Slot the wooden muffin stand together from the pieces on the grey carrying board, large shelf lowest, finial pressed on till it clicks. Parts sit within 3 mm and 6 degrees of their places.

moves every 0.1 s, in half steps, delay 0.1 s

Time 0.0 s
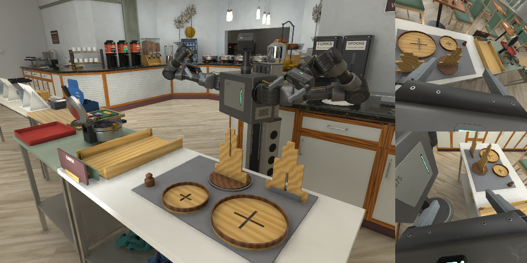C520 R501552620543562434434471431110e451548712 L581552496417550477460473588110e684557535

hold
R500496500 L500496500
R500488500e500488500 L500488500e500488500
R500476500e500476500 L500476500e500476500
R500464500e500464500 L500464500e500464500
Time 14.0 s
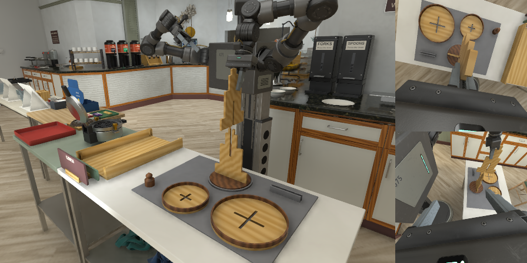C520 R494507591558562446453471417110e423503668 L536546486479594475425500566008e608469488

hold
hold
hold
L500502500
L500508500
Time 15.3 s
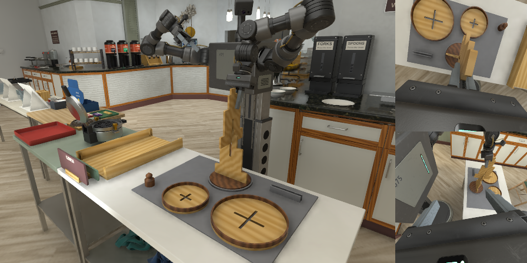C520 R494507591558562446453471417110e423503668 L536566486479594475425500566008e604479482

L500562502e483546479
L500554502e487550479
L502556500
L500558500
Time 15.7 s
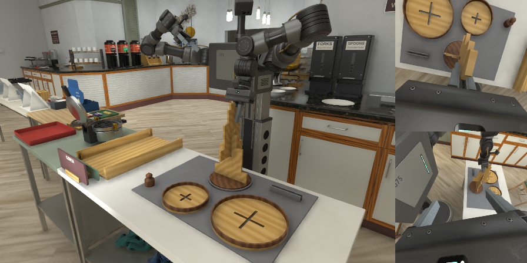C520 R494507591558562446453471417110e423503668 L536580486479594475425500566008e599488478

L500566500
L500572500e489568480
L500572502e491568482
L502566500e491554488
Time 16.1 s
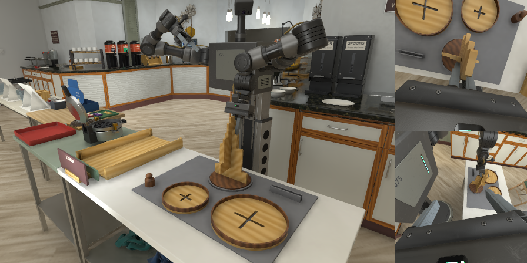C520 R494507591558562446453471417110e423503668 L536594486479595475425500566008e596499474

L502552500e496534492
L502536502e494524496
L500520502
L500510500
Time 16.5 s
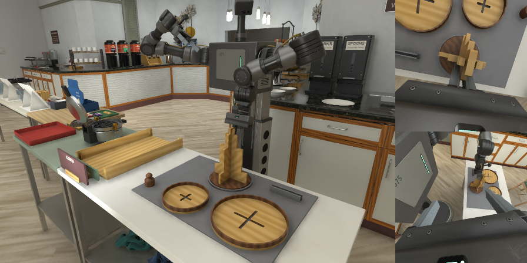C520 R494507591558562446453471417110e423503668 L536604486479594475425500566008e594508473

hold
hold
L500502500500500500526
hold
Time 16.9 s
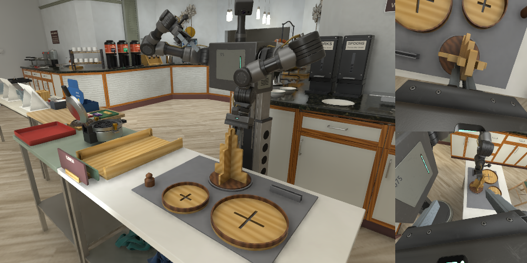C520 R494507591558562446453471417110e423503668 L536605486478594475425500566008e594509473

hold
hold
hold
hold
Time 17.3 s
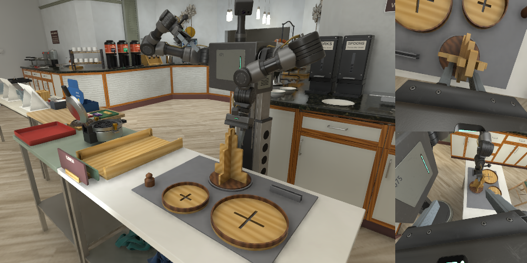C520 R494507591558562446453471417110e423503668 L536605486478594475425500566034e594509473

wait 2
L502488504
L506474508
L511454512
L517438517
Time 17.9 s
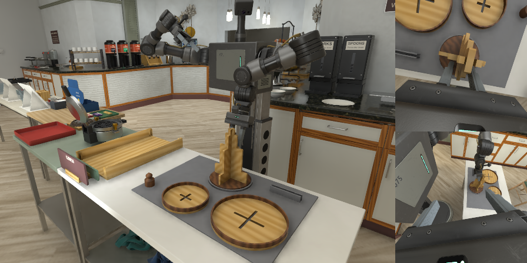C520 R494507591558562446453471417110e423503668 L536603487478594475425500566034e595508473

L525430521
L535436520500498500500e533452510
L547458512500496500500e544468508
L556484497500492500500
